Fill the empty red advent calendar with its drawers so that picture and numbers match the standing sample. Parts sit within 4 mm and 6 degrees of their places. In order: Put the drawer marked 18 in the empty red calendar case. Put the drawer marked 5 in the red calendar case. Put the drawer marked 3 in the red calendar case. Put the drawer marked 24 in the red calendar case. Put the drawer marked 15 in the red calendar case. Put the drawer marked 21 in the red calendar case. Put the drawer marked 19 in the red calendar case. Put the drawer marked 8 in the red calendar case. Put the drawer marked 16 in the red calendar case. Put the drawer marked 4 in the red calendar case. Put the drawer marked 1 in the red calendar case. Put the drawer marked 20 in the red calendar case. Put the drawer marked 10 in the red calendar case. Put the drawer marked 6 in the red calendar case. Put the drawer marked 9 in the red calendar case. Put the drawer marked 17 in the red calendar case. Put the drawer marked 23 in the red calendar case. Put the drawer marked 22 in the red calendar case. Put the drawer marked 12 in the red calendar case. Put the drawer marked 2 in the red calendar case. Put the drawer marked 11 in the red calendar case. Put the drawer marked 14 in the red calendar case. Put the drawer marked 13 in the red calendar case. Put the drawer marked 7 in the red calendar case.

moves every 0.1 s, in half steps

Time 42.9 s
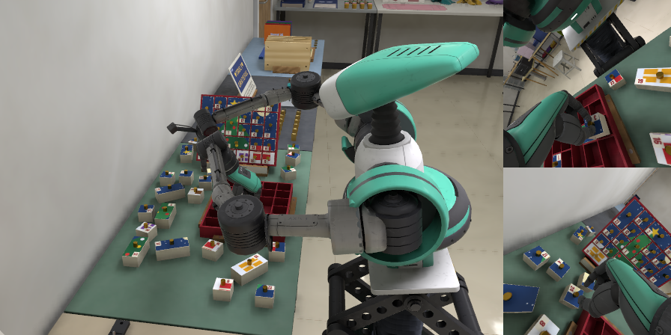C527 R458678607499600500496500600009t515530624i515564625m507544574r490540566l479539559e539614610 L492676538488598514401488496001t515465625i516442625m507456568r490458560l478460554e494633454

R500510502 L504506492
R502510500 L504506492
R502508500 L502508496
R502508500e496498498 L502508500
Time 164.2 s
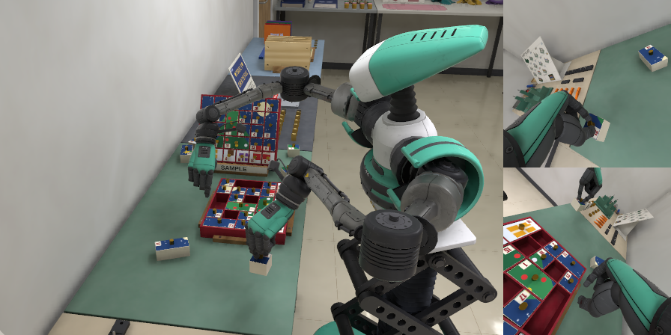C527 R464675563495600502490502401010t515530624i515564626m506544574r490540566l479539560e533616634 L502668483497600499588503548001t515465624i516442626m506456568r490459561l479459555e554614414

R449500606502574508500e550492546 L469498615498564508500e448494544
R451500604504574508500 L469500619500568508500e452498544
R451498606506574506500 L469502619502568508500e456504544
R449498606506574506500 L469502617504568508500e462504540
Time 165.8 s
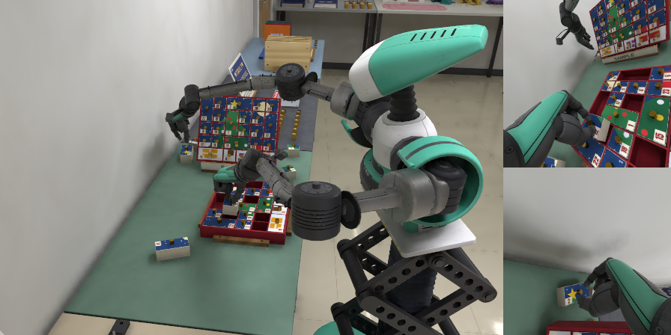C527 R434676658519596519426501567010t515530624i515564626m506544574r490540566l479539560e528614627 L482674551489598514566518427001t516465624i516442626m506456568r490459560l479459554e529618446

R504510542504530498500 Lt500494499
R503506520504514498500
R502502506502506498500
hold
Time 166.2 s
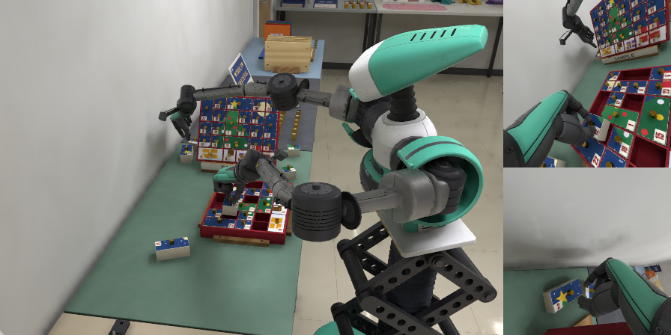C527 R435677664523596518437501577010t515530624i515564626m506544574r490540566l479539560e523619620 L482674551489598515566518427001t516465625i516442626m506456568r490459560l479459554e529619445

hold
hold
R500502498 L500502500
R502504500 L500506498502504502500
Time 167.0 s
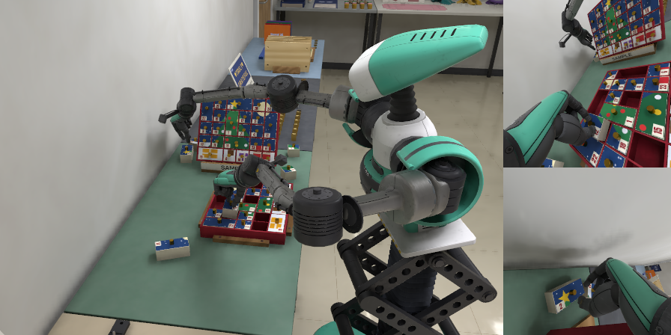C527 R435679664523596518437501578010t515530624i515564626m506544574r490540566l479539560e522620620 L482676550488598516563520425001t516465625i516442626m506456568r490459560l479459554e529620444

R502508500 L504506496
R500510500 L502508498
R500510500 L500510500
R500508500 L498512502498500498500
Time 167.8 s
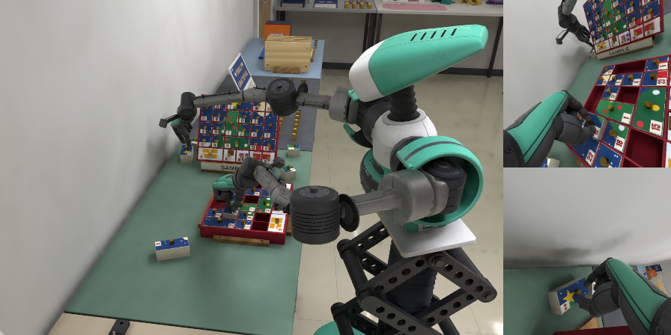C527 R435684664523596518437501577010t515530624i515564626m506544574r490540566l479539560e522622619 L482680551491599512564515424001t516465625i516442626m506456568r490459560l479459554e528621446

R500508500 L498510504492500494500e493488518
R502508500 L498510504494500496500
R502508500 L498508504494500496500
R502508500 L498508504494500496500
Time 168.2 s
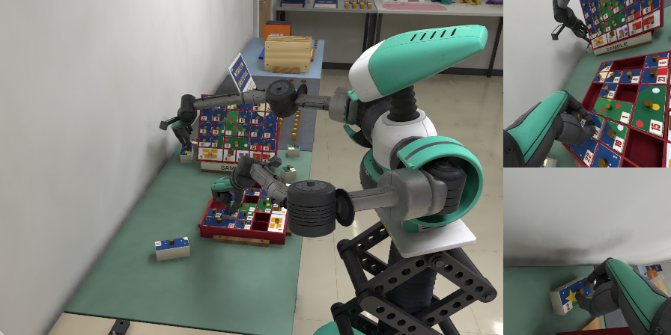C527 R435686664523596518437501578010t515530624i515564626m506544574r490540566l479539560e522623619 L482683552495600507564508424001t516465625i516442626m506456568r490459560l479459554e527620450

R500508498 L498510504494500496500
R500508500 L498510504494500496500
R500508500 L498508504494500496500
L498504502496500498500
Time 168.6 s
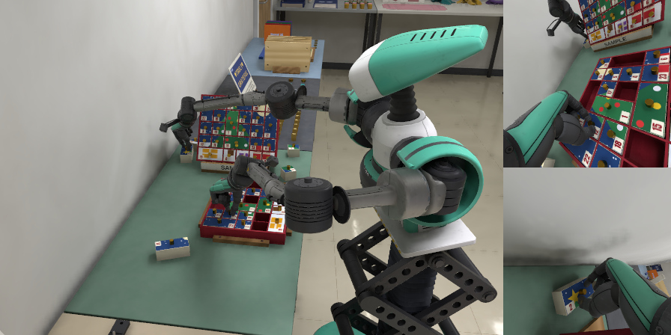C527 R435687664523596518437501577009t515530624i515564625m506544574r490540566l479539560e522625618 L481685552499600503564503424001t516465625i516442626m506456568r490459560l479459554e526620453

hold
hold
Rt500502500i500497500 Lt500496499i501506499
Rt500504500i500495500 Lt500499500i500502500
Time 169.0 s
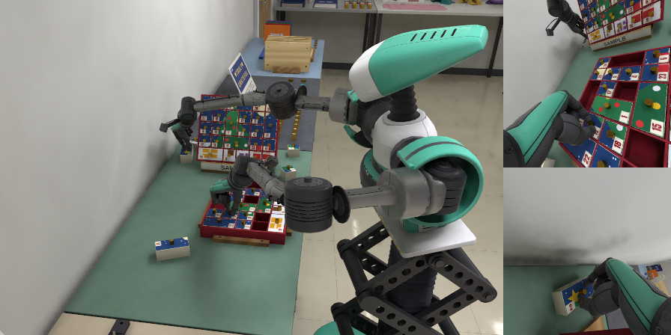C527 R435687664523596518437500577008t515531624i515564626m506544574r490540566l479539560e522625618 L481685552499600502564503423001t516465625i516442626m506456568r490459560l479459554e526620454

Rt500504500i500494500 Lt500501500i500499500
Rt500504500i501494500 Lt500501500
Rt500499500i501493500 Lt500502500i500498500
Ri501493500 Lt500502500i499497500
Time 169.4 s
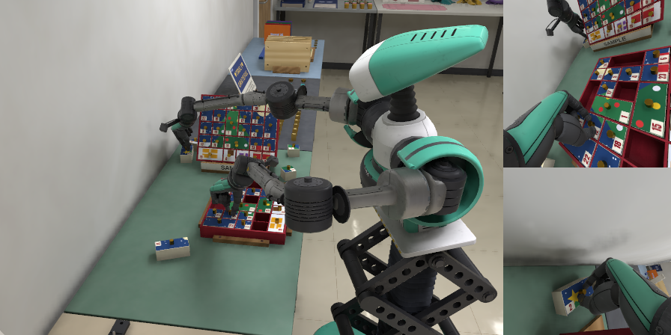C527 R435687664523596518437500577004t515533625i516559626m506544574r490540566l479539560e522625618 L481685552499600502564503423003t515467625i516440626m506456568r490459560l479459554e526620454

Ri501492499 L500500500t500505499i499494499m500500501r500500501l500500501
Rt500506499i501493497m500500499l500500499 Li499496499m500500502r500500502l500500502
Rt501508498m501500497r500500498l500500497 Lt500502500m500501503r500501504
Rt501509498i501495498r500500497 Lm500501503l500500502
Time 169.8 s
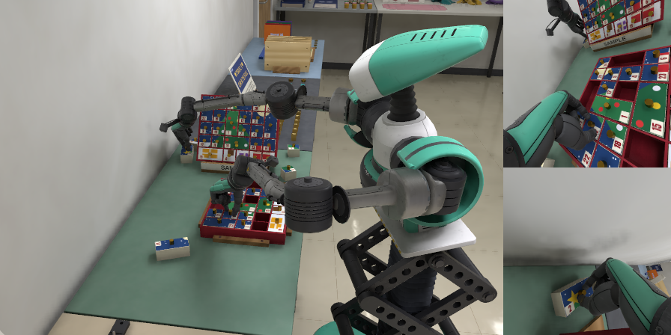C527 R435687664523596518437500578003t515532624i516555626m506544572r490540565l478539558e522625618 L481685552499600502564503423010t515471624i515436625m507457571r490460563l478460556e526620454

R500500500m500500497r500500497l501500497 L500496500m500500502r500500502
R500488500m500500497r500501497 L500484500m500500502r500500502l500500502
R500474500i501493498m500500497l500501498 L500468498m500500502
R502452502 L505450484m500499502
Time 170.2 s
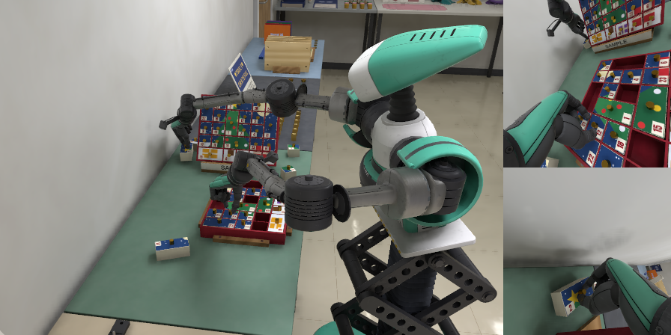C527 R435684664523595518437501577002t515533624i516556626m506544569r490540561l478540555e522623619 L481680552499600502564503423009t515471625i515435625m507457573r490460566l478460558e526618453

R502438498 L512440466l501501501e514464465
R501434482 L521450435
R498442464 L528468407498500500500
R493462430498504502500e504464498 L533480387
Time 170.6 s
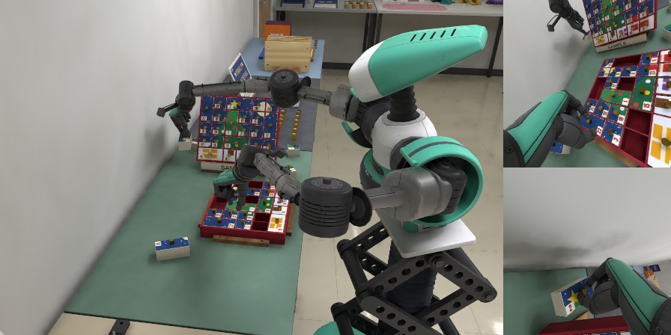C527 R435672661523596518437500578002t515533624i516556626m506544568r490541561l478541555e524616622 L485671539498600502564503424010t515471625i515435625m507456574r490460566l479460559e532613440

R492482400498506504500e500466492 L535484379
R501492380498506504500 L538486376498500498500
R512496372496506504500 L538486378e588498410
R528500373496508504500 L537488384496502498500
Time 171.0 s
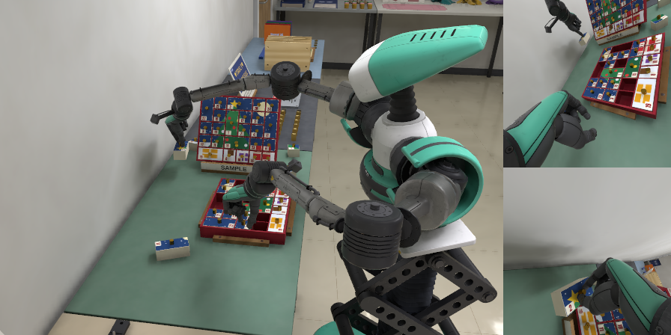C527 R435670633520597515441500581002t515533624i516556626m506544568r490541561l478541555e524609621 L494668510498600501564502424010t515471625i515435625m507456574r490460566l479461559e549612418

R542500376496508504500 L533486395
R555498380496506504500e512474509 L523490423
R567500385496506504500e512476509 L514494453
R575500391496508504500e510478506 L507498478
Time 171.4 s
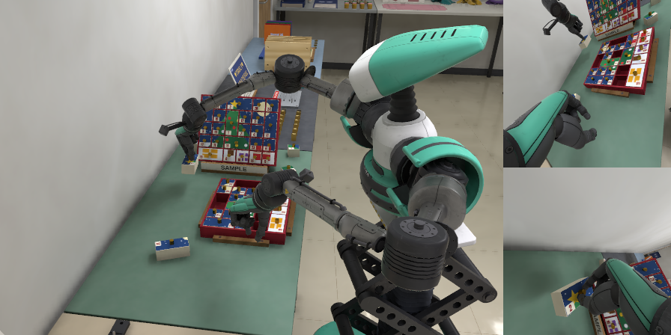C527 R448670607517598513445498583002t515533624i516556626m506544568r490541561l478541555e526604623 L498666495498600500564501423010t515471625i515435625m507456574r490460566l479461559e564614408

R577502393494508502500e502484500 L502500494
R579500391494508502500e498490490
R577500391496508504500e491490480
R573502397498506502500e487490473
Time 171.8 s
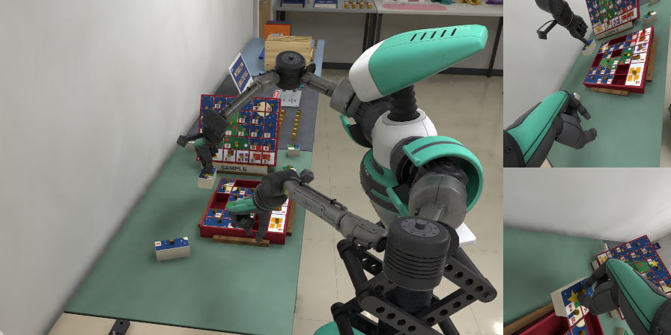C527 R465670584513599510450498586002t515533624i516556626m506544568r490541561l478541555e526601621 L498666495498600500564501423010t515471625i515435625m507456574r490460566l479461559e564614408

R566506409496506502500e483496469
R549516432e485502475
R530524459498502500500
R513522481
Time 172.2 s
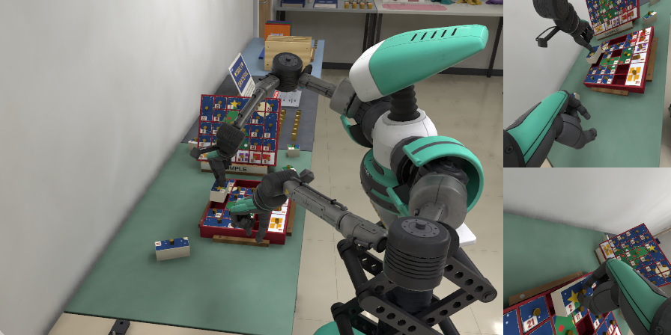C527 R474674572512599508452499588002t515533624i516556626m506544568r490541561l478541555e523601616 L498666495498600500564501423010t515471625i515435625m507456574r490460566l479461559e564614408

R504516494
R500508498
hold
R500500500
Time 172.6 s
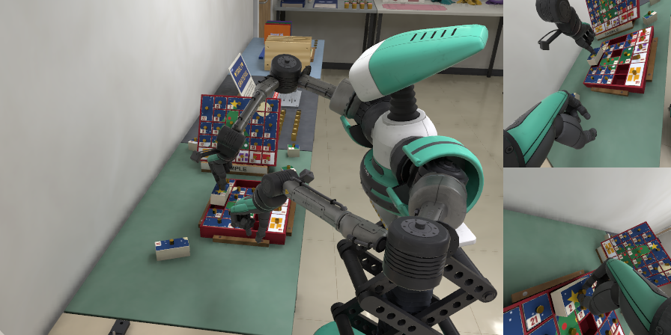C527 R474675571512599508452499588002t515533624i516556626m506544568r490541561l478541555e523602615 L498666495498600500564501423010t515471625i515435625m507456574r490460566l479461559e564614408

Ri501494498r500501499
hold
hold
R500502500500502502500
R500506502500504504500
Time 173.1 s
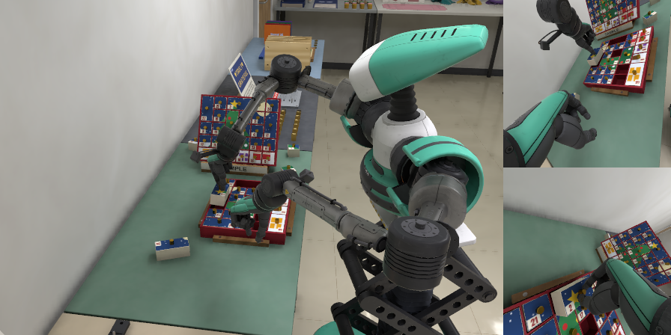C527 R474675571512599508452499588002t515533624i516556626m506544568r490541560l478541555e523602615 L498666495498600500564501423010t515471625i515435625m507456574r490460566l479461559e564614408

R500508502500506506500
R504506504
R508504506
R508504504
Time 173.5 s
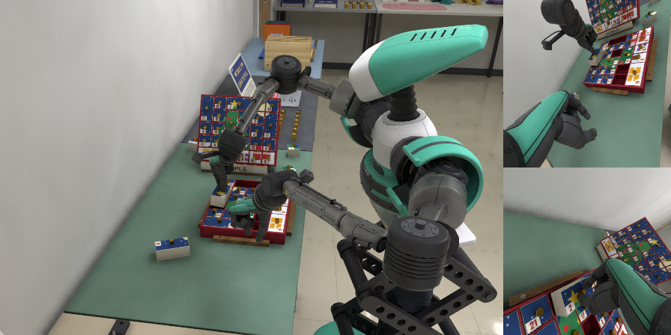C527 R475677572510599507455498589002t515533624i516556626m506544568r490541560l478541555e523603616 L498666495498600500564501423010t515471625i515435625m507456574r490460566l479461559e564614408

R502508502
R500510500
R498510498
R498510498502500496500
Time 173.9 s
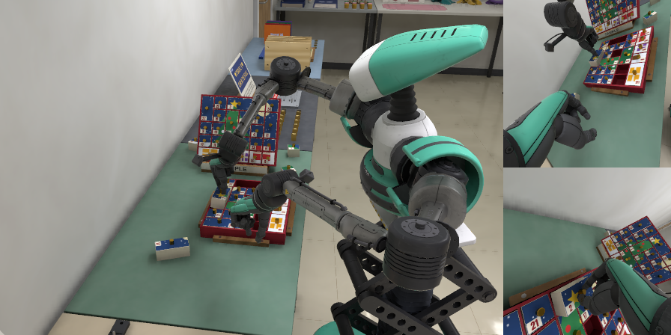C527 R475679572510599507455498589002t515533624i516556626m506544568r490541560l478541555e523604616 L498666495498600500564501423010t515471625i515435625m507456574r490460566l479461559e564614408

R496510498502500494500
R496512498502500494500
R496512498502500494500
R498510498504500494500
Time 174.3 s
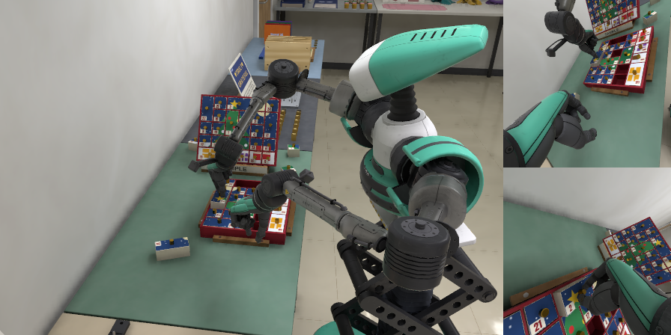C527 R474682572515598510455498589002t515533624i516556626m506544568r490541560l478541555e521606613 L498666495498600500564501423010t515471625i515435625m507456574r490460566l479461559e564614408

R498510498504500494500
R498510500502500494500
R498510500502500494500
R498510498502500494500
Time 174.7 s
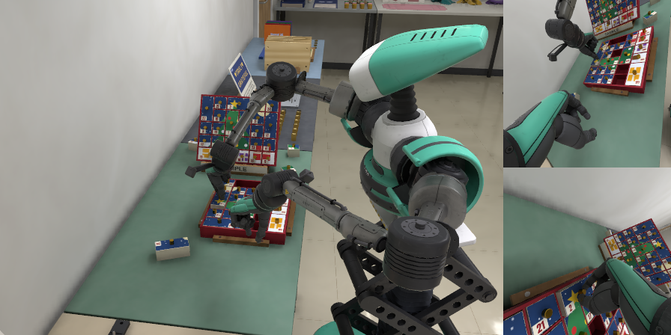C527 R473684572519597512454498589002t515533624i516556626m506544568r490541560l478541555e520607611 L498666495498600500564501423010t515471625i515435625m507456574r490460566l479461559e564614408

R496512498502500494500
R496512498502500494500
R498508498502500496500
hold
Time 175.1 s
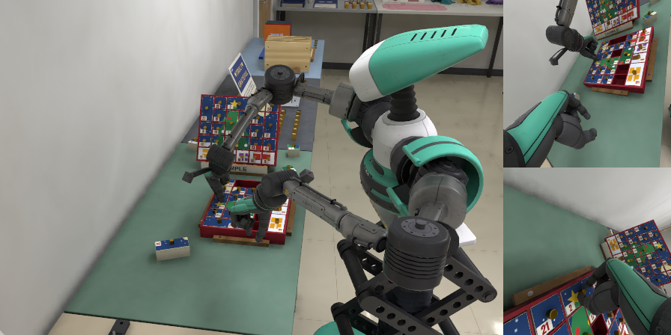C527 R473686571523596514454498589002t515533624i516556626m506544568r490541560l478541555e518609608 L498666495498600500564501423010t515471625i515435625m507456574r490460566l479461559e564614408

hold
Rt500505499i501495499
Rt500502500i500498500
Rt500499500i500501500
Rt500499500
Rt500498500i500502500
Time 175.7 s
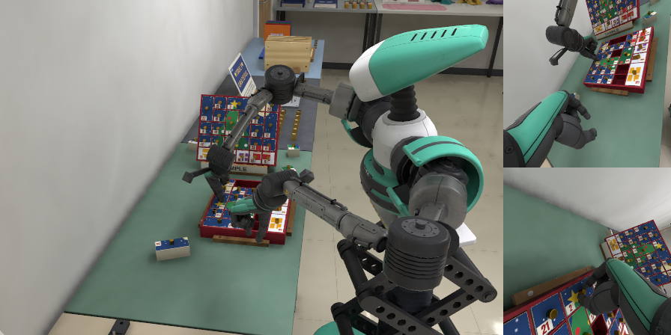C527 R473686571523596514454498589004t515532625i516557626m506544568r490541560l478541555e518609608 L498666495498600500564501423010t515471625i515435625m507456574r490460566l479461559e564614408

Rt501498500i500503500
Rt500495500i499507500m500500501r500500501
Ri499510499m500500502r500500502l500499502
R500502502i499509499m500500502r500498503l501498503
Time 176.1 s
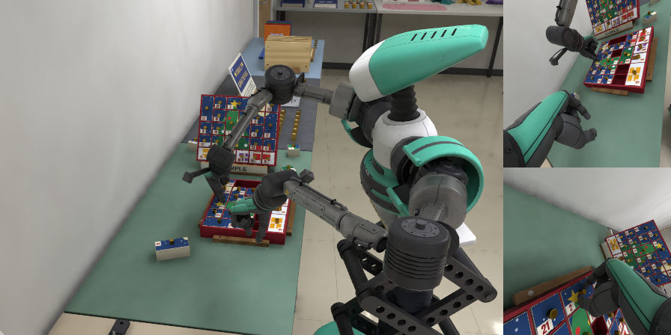C527 R473686571523596514454498589010t515528624i515562626m507544569r490541561l478540555e518609608 L498666495498600500564501423010t515471625i515435625m507456574r490460566l479461559e564614408

Rm500500502r500498503
R500500500t501498500i500499500m500500502r500500502l500500502
R500486500m500500502r500500502e500488496
R502470500502498500500t501498500m500500502l500500501
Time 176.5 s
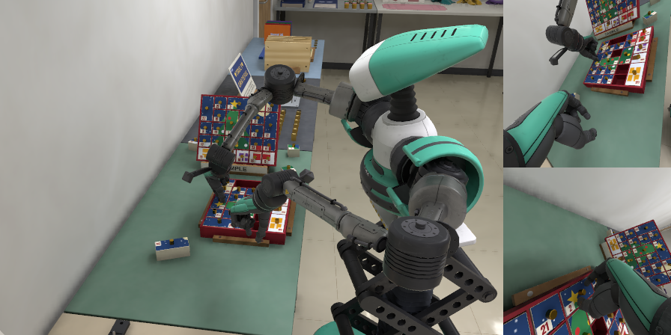C527 R473686571523596513455498589013t515527624i515566625m507544572r490540564l478539558e518608608 L498666495498600500564501423010t515471625i515435625m507456574r490460566l479461559e564614408

R504454504500492502500t500501500m500500502l501500501
R510446510498484502500t500503500i500499500r500500501
R521458519496468506500
R531478529494450510500
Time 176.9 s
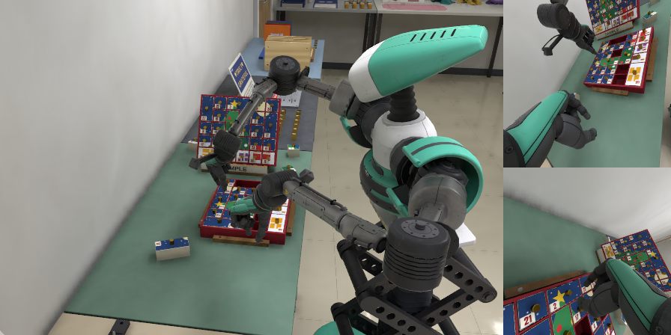C527 R475676574518597515443498582011t515529624i515565625m507544574r490540566l479539559e523602615 L498666495498600500564501423010t515471625i515435625m507456574r490460566l479461559e564614408

R538492536492440510500e566488597
R542496538488434507500e583502606
R542498538486432507500e601528613
R542498538486432505500e619560613
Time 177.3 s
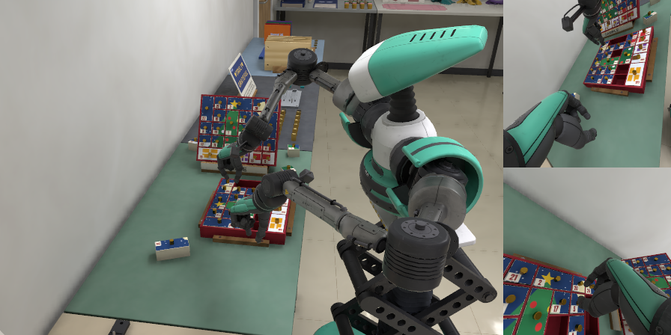C527 R482675580507599513414499552010t515529624i515564625m507544574r490540566l479539559e540604638 L498666495499600500564501423010t515471625i515435625m507456574r490460566l479461559e564614408

R542500540486432503500e636580600
R542502542484434503500
R540500542484434501500
R540500542484432499500
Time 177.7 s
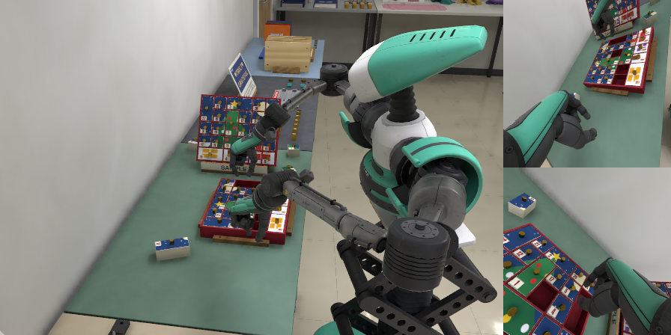C527 R492675589500600501400500497010t515529624i515564625m507544574r490540566l479539559e571622655 L498666495499600500564501423010t515471625i515435625m507456574r490460566l479461559e564615408

R538498542484432497500
R538498544486432495500
R536500542486432491500
R536502540486432489500
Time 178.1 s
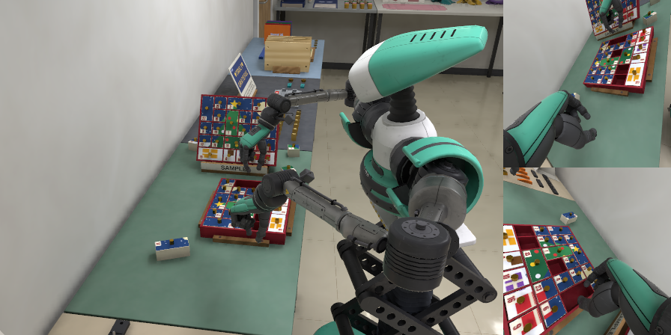C527 R499675596504600493411500454010t515529624i515564625m507544574r490540566l479539559e591632656 L498666495498600500564501423010t515471625i515435625m507456574r490460566l479461559e564615408

R536500540488430489500
R536498540489430487500
R536498538491430486500
R536500536493430484500
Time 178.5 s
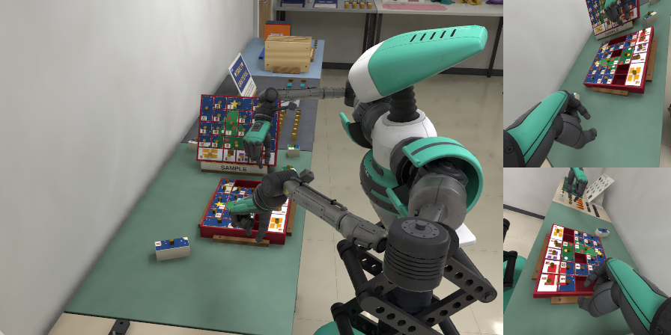C527 R508674606518598489450500413010t515529624i515564625m507544574r490540566l479539559e589631656 L498666495498600500564501423010t515471625i515435625m507456574r490460566l479461559e564615408

R536500536495430482500
R538500536497430482500
R538500536501428482500
R539500534503428480500
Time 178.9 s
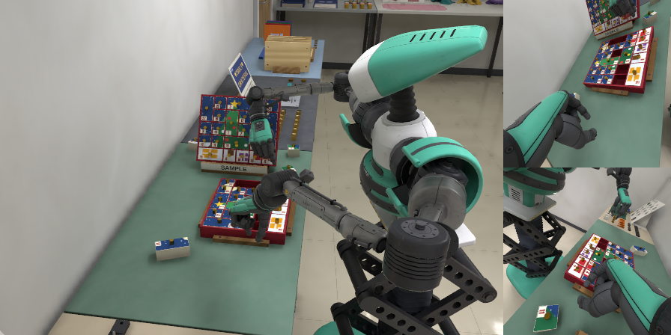C527 R517674614532595499499500400010t515529624i515564625m507544574r490540566l479539559e579625656 L498666495498600500564501423010t515471625i515435625m507456574r490460566l479461559e564615408

R539500534505430480500
R539502534507430482500
R539506532509434484500
R535510528509440484500
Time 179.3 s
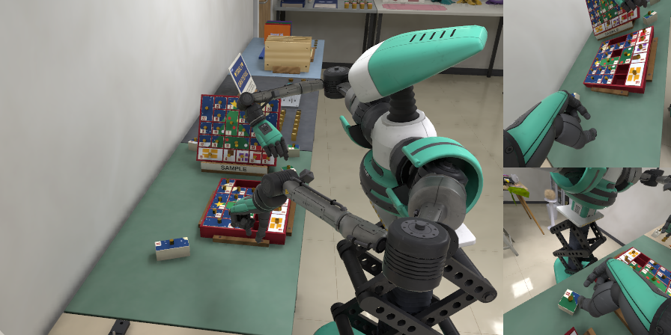C527 R525675622538590520547500412010t515529624i515564625m507544574r490540566l479539559e570622655 L498666495498600500564501423010t515471625i515435625m507456574r490460566l479461559e564615408

R527510521509454488500
R515506515506470492500
R508502506504486496500
hold
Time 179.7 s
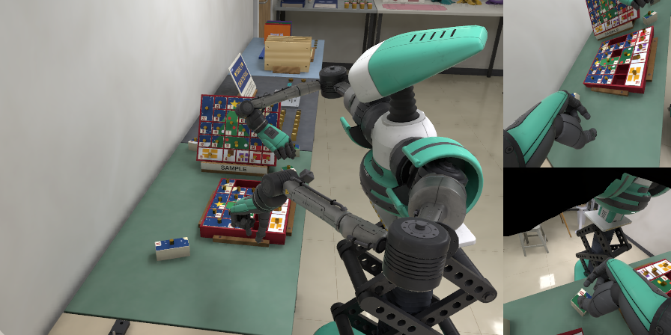C527 R529677626537587533567500426010t515529624i515564625m507544574r490540566l479539559e568621655 L498666495498600500564501423010t515471625i515435625m507456574r490460566l479461559e564615408

hold
R500500500500500500500
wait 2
R500508500
R502520498498500500500
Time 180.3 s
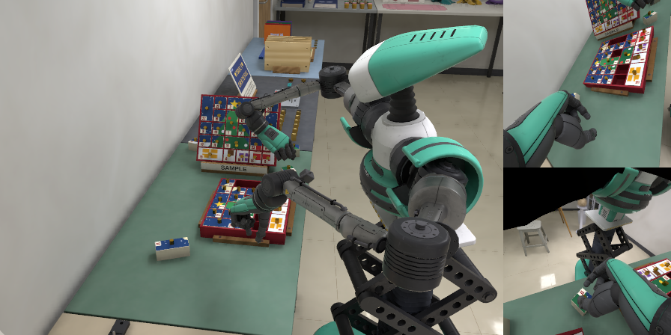C527 R529678626537587533567500426010t515529624i515564625m507544574r490540566l479539559e567621654 L498666495498600500564501423010t515471625i515435625m507456574r490460566l479461559e564615408

R502532498
R500536498e488494499
R500534498
R500528498
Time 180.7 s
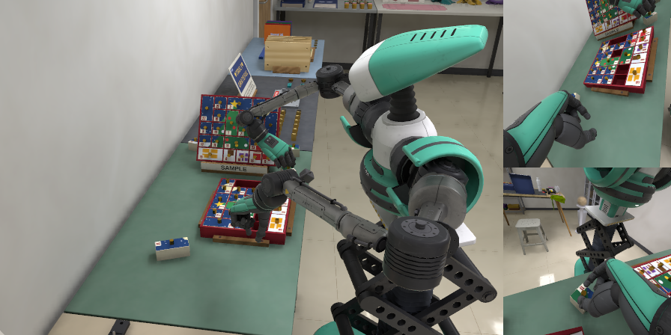C527 R529686625537587532567499426010t515529624i515564625m507544574r490540566l479539559e565620654 L498666495498600500564501423010t515471625i515435625m507456574r490460566l479461559e564614408

R502518500
hold
hold
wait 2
Rt499504500i500496500
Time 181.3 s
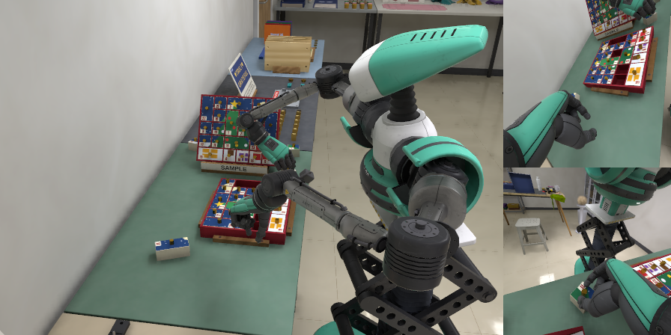C527 R529687625537587532567499426010t515529624i515564625m507544574r490540566l479539559e565621654 L498666495498600500564501423010t515471625i515435625m507456574r490460566l479461559e564614408

hold
Rt500504500i501495500
Rt500504500i501495500
Rt500504500i500495500
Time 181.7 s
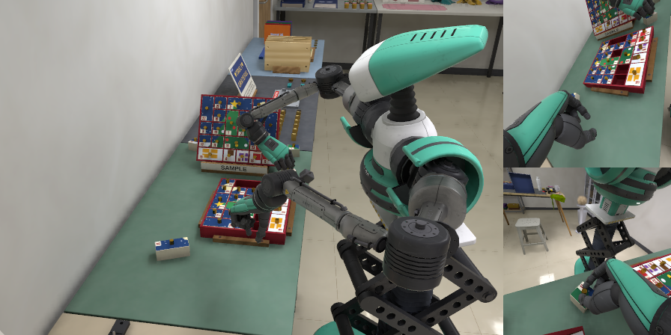C527 R529687625537587532567499426002t515534625i516559626m507544574r490540566l479539559e565621654 L498666495498600500564501423010t515471625i515435625m507456574r490460566l479461559e564614408

Rt500501500i500499500
Rt500504498i500496498m500500499r500501499l500500499
Ri501495498m500500497r500500497l500500498
R500492500t500506498i501494498l500500497
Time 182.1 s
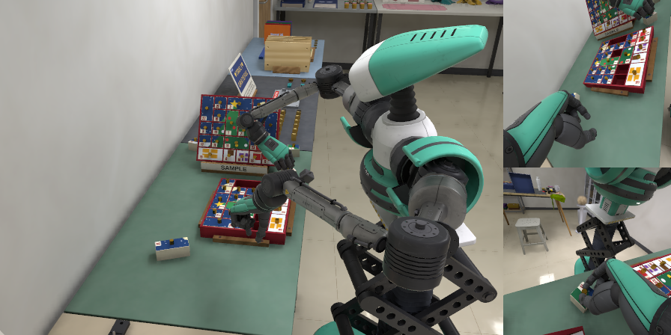C527 R529687625537587532567499426002t515534624i516558625m507544572r490540564l479539558e565621654 L498666495498600500564501423010t515471625i515435625m507456574r490460566l479461559e564614408

R500478500i501495499m500500497r500500497
R500460500m500500497l500501498
R500444500t501505499r500501498
R496438490500502500500
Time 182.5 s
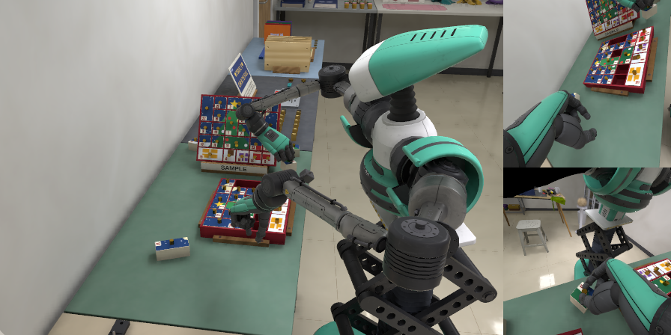C527 R529677625536587532567500426001t515535624i516558626m507544569r490541561l479540555e567621654 L498666495498600500564501423010t515471625i515435625m507456574r490460566l479461559e564614408

R493440476500504500500
R484454449498510500500
R474472417494516502500
R465488390494522504500e445472482
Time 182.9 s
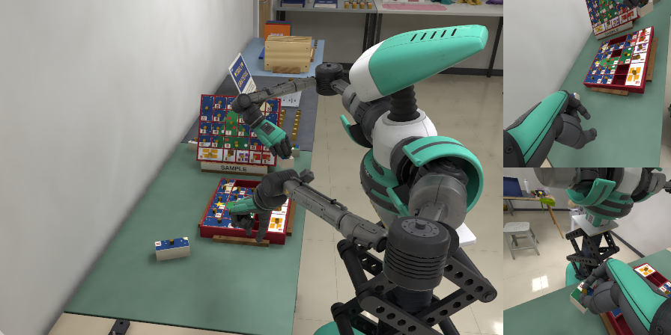C527 R525669611538589527560498420001t515535624i516558626m507544569r490541561l479540555e563618653 L498666495498600500564501423010t515471625i515435625m507456574r490460566l479461559e564614408

R459498376494524504500
R458500370492526504500
R460502366492528506500
R460500366492528508500e442482463
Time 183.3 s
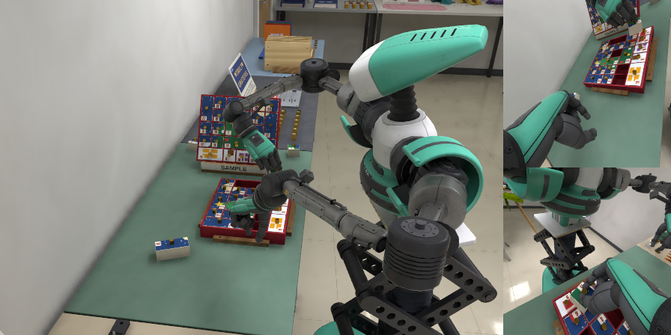C527 R517669586539590517546497411001t515535624i516558626m507544569r490541561l479540555e549613646 L498666495498600500564501423010t515471625i515435625m507456574r490460566l479461559e564614408

R460500366492526508500e444478459
R460502372492526508500e442486453
R461506380492524508500e448490454
R470512403494520508500e460498462
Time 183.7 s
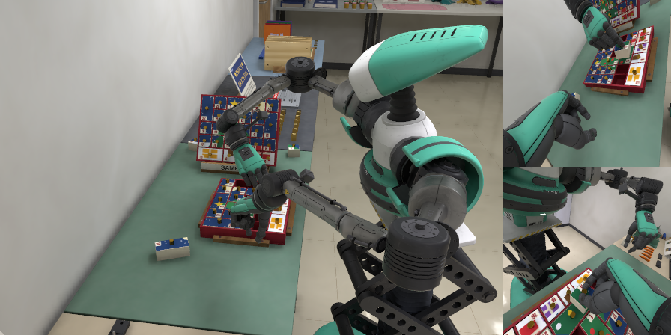C527 R509670558537593506530494405001t515535624i516558626m507544569r490541561l479540555e537609636 L498666495499600500564501423010t515471625i515435625m507456574r490460566l479461559e564614408

R481520433496514506500e473516477
R490526464496510504500e484526489
R495522486
R498516498
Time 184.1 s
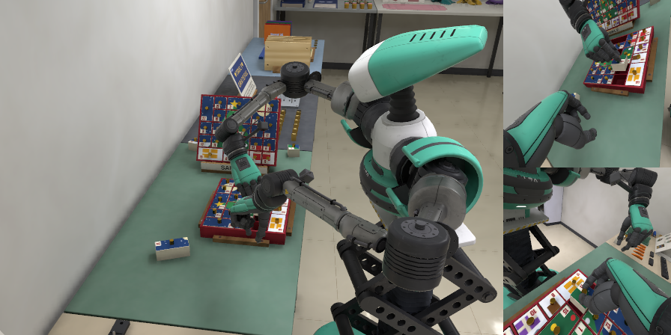C527 R506674548535594501523493403001t515535624i516558626m507544569r490541561l479540555e532612633 L498666495498600500564501423010t515471625i515435625m507456574r490460566l479461559e564614408

R500508502500500500500
hold
hold
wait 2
R502500500500500502500
